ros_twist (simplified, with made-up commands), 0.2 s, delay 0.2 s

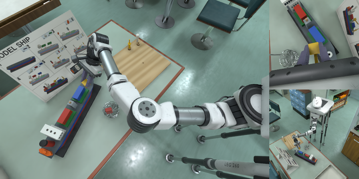R 886 63 1019, 22 58 -78, 93 -36 0, 27. Base. Camera 556 268 1625, 13 -40 -91, -92 -38 3

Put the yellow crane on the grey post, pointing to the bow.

twist: {linear: {x: 0.049, y: 0.194, z: 0.045}, angular: {x: 0.00, y: 0.01, z: 0.68}}
gripper: {position: 0.016}
cmd_vel: {linear: {x: 0.000, y: 0.000}, angular: {z: 0.00}}
